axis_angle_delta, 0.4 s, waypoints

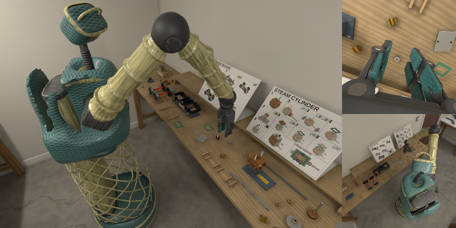R 721 -268 162, 10 -1 -100, -38 93 -4, 36. Base. Camera 266 -975 883, 16 79 -60, 97 -22 -4

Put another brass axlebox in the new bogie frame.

position: -0.9 -2.5 -1.7; rotation: 0.07 0.09 -0.99 28.0
